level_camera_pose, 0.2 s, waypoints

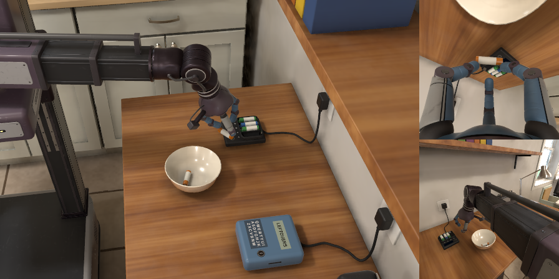R 49 855 952, 33 93 19, -34 -7 94, 37, tips 0 -29 146, 24 18 146, -17 10 143. Camera 976, 0 69 72, 100 0 0
R512714488533593519466493594037t500500500i500500500m500500500

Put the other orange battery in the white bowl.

R508715484534594507487497599023t500505498i494493497
